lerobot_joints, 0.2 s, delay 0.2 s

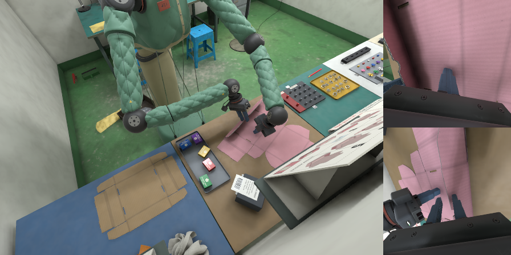R joints 41 35 -70 110 21 -81 159, 724 -71 70, 53 1 -85, -85 0 -53, 24. L joints 54 8 -67 62 65 -99 118, 805 -68 16, -33 1 -94, 88 -34 -32, 0. Torso joints 836. Base. Camera 990 -685 905, -45 37 -81, 73 68 -9
{"right_j1.pos": 41.4, "right_j2.pos": 34.6, "right_j3.pos": -69.6, "right_j4.pos": 110.3, "right_j5.pos": 20.6, "right_j6.pos": -80.6, "right_j7.pos": 158.5, "right_grip.pos": 22, "left_j1.pos": 53.7, "left_j2.pos": 7.7, "left_j3.pos": -67.5, "left_j4.pos": 61.5, "left_j5.pos": 65.0, "left_j6.pos": -98.9, "left_j7.pos": 118.5, "left_grip.pos": 0, "t1.pos": 836.2, "forward.pos": 0.0, "left.pos": 0.0, "turn_left.pos": 0.0}

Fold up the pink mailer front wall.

{"right_j1.pos": 38.5, "right_j2.pos": 32.7, "right_j3.pos": -66.3, "right_j4.pos": 106.5, "right_j5.pos": 16.7, "right_j6.pos": -77.6, "right_j7.pos": 155.5, "right_grip.pos": 22, "left_j1.pos": 53.0, "left_j2.pos": 7.6, "left_j3.pos": -67.6, "left_j4.pos": 60.7, "left_j5.pos": 65.0, "left_j6.pos": -98.0, "left_j7.pos": 117.9, "left_grip.pos": 0, "t1.pos": 834.9, "forward.pos": 0.0, "left.pos": -0.2, "turn_left.pos": 0.0}
